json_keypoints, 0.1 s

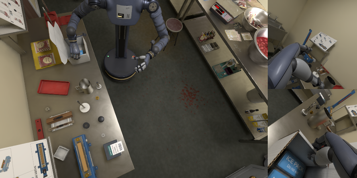R 388 -409 962, 15 -18 -97, 93 35 8, 4, tips 15 39 124, 20 58 125, 3 57 125, -12 57 121, -27 54 109. L 560 76 1170, 20 -97 -17, -94 -15 -29, 96, tips 15 12 123, 21 -106 124, 4 -106 125, -13 -107 122, -28 -104 102. Base. Camera 1079 -51 2062, -33 12 -94, 4 99 11
{"right": {"points": [370.0, -388.4, 1078.5, 377.2, -413.6, 960.8, 399.4, -405.3, 962.8], "thumb": [15.3, 38.9, 123.6], "index": [19.7, 58.1, 124.7], "middle": [3.5, 57.2, 125.4], "ring": [-12.3, 57.5, 120.6], "little": [-27.1, 54.0, 109.4]}, "left": {"points": [535.4, 191.5, 1189.7, 504.9, 67.1, 1152.8, 614.4, 84.2, 1186.7], "thumb": [15.0, 12.0, 123.1], "index": [21.1, -105.6, 124.2], "middle": [4.0, -106.2, 125.3], "ring": [-12.6, -106.9, 121.5], "little": [-28.1, -104.4, 102.2]}, "base": [0.0, 0.0, 0.000]}

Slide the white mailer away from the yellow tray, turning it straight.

{"right": {"points": [381.6, -355.7, 1066.1, 395.2, -392.4, 952.2, 413.8, -385.2, 953.9], "thumb": [18.2, 63.8, 111.9], "index": [19.7, 44.9, 119.4], "middle": [4.3, 47.5, 121.1], "ring": [-11.6, 55.9, 119.5], "little": [-27.2, 53.9, 109.4]}, "left": {"points": [535.5, 191.4, 1189.5, 505.0, 67.0, 1152.6, 614.6, 84.2, 1186.5]}}
